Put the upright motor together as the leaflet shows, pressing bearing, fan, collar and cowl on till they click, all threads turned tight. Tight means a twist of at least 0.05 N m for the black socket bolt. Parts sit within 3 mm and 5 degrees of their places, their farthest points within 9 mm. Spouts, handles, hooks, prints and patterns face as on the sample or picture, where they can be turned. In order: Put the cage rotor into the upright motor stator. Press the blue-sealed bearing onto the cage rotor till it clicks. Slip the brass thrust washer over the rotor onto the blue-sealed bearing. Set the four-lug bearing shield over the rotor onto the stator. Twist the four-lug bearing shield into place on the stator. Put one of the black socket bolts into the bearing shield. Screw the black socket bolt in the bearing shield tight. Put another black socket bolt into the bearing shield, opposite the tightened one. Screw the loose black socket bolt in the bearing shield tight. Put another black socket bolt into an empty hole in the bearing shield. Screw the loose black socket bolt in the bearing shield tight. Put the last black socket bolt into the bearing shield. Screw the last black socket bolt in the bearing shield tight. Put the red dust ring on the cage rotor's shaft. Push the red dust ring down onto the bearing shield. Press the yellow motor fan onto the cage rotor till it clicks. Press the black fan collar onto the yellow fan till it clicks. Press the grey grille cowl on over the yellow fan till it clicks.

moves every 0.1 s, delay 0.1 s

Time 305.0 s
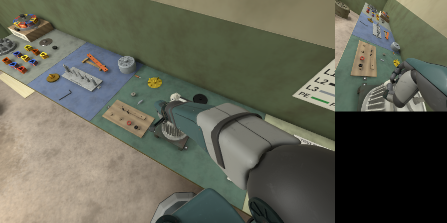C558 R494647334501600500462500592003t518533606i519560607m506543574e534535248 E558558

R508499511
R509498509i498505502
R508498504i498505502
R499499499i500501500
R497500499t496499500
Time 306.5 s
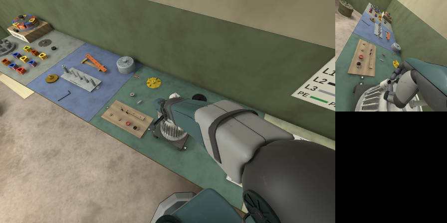C558 R493647336505600502455500589005t515532607i518562608m506543574e532536249 E558558

R498499500504490494500
R499500499503491494500t502500500
R499500499502494496500
R500500499501498499500
hold
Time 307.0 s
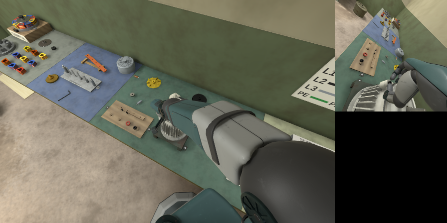C558 R493647336513599509442500582005t517532607i518562608m506543574e532536249 E558558

hold
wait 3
Rt500505500i500495500
hold
Ri500495500
Rt500497500i500495500
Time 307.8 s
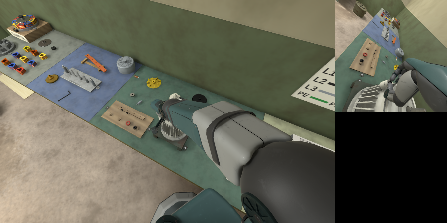C558 R493647336513599509443500582000t517536607i518558608m506543574e532536249 E558558

Rt500497499i500499500
Rt501507495i501493495m500500498
Rt502516491i503486490m500500497
Rt503517490i504484489m500500497
Rt502513493i503488492m500500497
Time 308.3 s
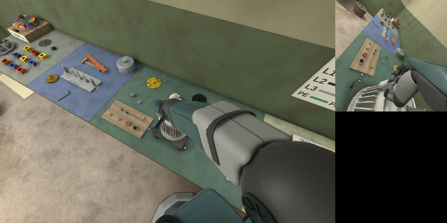C558 R493647336513599509443500582000t518536606i519555607m506543572e532536249 E558558

Rt501508495i502491495m500500497
Rm500500497
Rm500500497
Rt501511494i501489493m500500497
Rt501513493i501487492m500500497
Rt502515491i501486490m500500497
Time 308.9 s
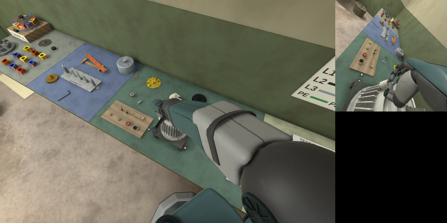C558 R493647336513599509443500582000t518536606i521555607m507543567e532536249 E558558

Rt503517489i501484488
Rt504519488i502482487m500501498
Rt505520487i504481486
Rm500501499
Ri504481485m500501499
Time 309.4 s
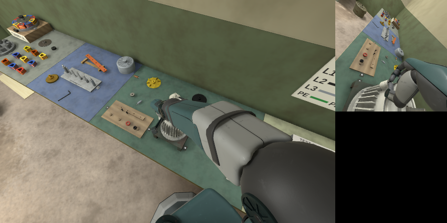C558 R493647336513599509442500582000t516536606i519555608m507544563e532536249 E558558

hold
hold
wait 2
R501501500500501501500
R501501500499503502500
R501501500498505503500
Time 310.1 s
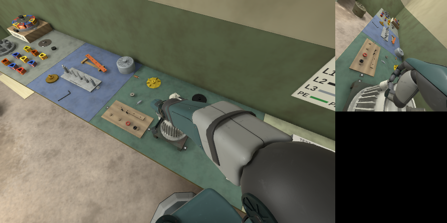C558 R493647336512599509443500582000t516536606i519555608m507545562e532536249 E558558

R501501500497506504500
R501501500498506504500
R501501500498506504500
R501501500498506504500
R501501500498506504500
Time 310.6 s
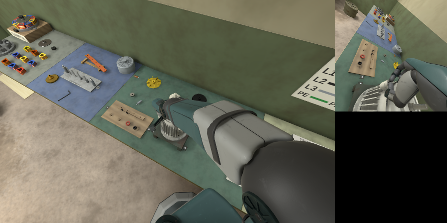C558 R493647336506600504453500588000t516536606i519555608m507545562e532536249 E558558

R501501500498506504500
R501501500498506504500
R501501500498506504500
R501501500498506504500
R501501500498506504500
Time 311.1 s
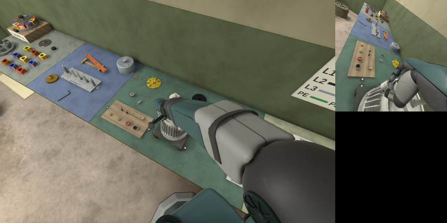C558 R493647336500600500463500593000t516536606i519555608m507545562e532536249 E558558

R501501500499506504500
R501501500499506504500
R501501500499506504500
R501501500499506504500
R501502500499506504500
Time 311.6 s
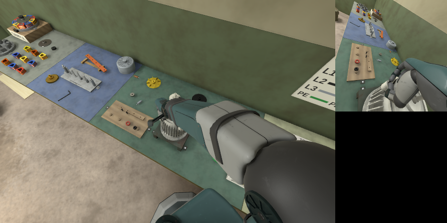C558 R492647336492600498473500596000t516536606i519555608m507545562e532536249 E558558

R502502500499506504500
R502502500499506504500
R502502500499506504500
R501502500499506504500
R501502500499506505500
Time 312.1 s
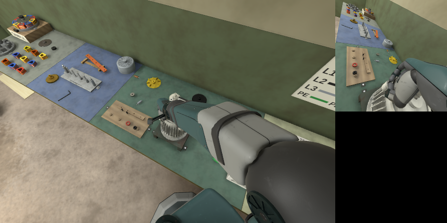C558 R492647336484599498483499599000t516536606i519555608m507545562e533536249 E558558

R501502500499506505500
R501502500499506505500
R502502499499506505500
R502502499499506505500
R501502499499506505500
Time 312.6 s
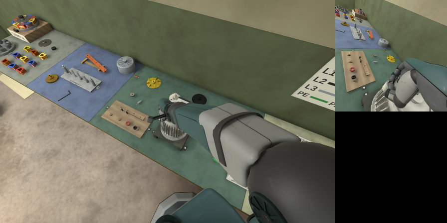C558 R492647336476597499494500600000t516536606i519555608m507545562e533536249 E558558

R501502499500506505500t506520486
R501502499500506505500
R501502499500505504500
hold
hold
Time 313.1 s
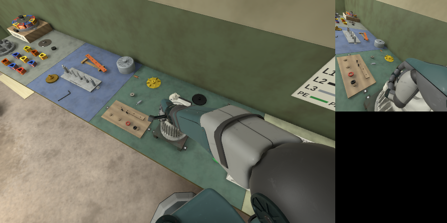C558 R492647336468595501503500600000t516536606i519555608m507545562e534535248 E558558

R500500500500500500500
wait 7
Rt507520487i504482486
Rt504510494i502490494
Rt500499500i500499500
Rt499497500i499502500
Rt499495501i497505500
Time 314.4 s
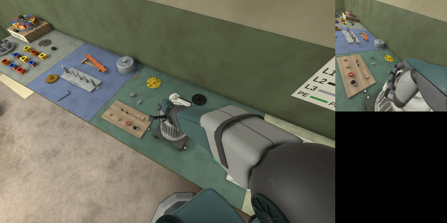C558 R492647336468595501503500600000t517536606i521555608m507545562e533535248 E558558

Rt500496500
Rt501499500i499504500m500499504
Rm500498507
Rm500499508
Rm500500506
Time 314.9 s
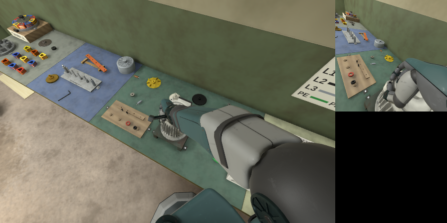C558 R492647336468595501503500600004t517533606i519561608m507543568e534535248 E558558

Rm500500505
hold
hold
R500490500500494495500
R499479500501489491500
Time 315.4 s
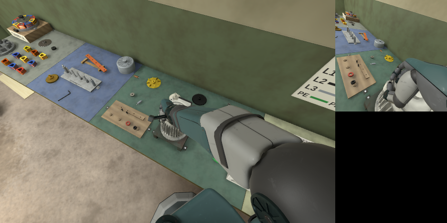C558 R492647336469595501502500600004t517533606i518561608m507543574e534535248 E558558

R499466499502486489500
R499457499502486489500
R498453500502486489500
R498454500502486489500
R498462500501485489500
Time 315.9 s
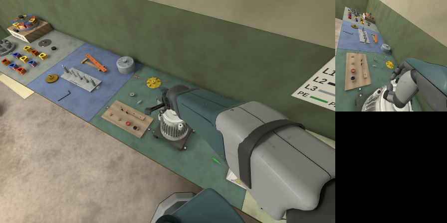C558 R492626336488599499477498597004t517533606i518561608m507543574e537531239 E558558

R498472499501486490500
R499485499501492494500
R499495500
hold
R500501500500500500500
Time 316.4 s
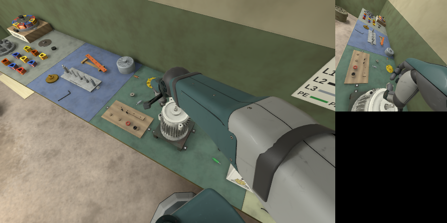C558 R492616336500600500462500592004t517533606i518561608m507543574e538529235 E558558

hold
B500500495
B500500486
R500500500 B500500475
B500500465
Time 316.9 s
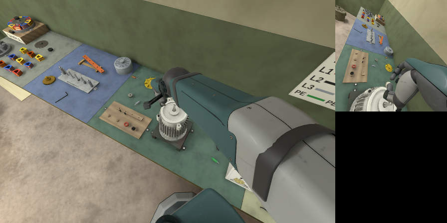C558 R492616336500600500462500592004t517533606i518561608m507543574e538529235 E558558

R501500500 B500500456
B500500448
B500500441
B500500434
R501499500 B500500428
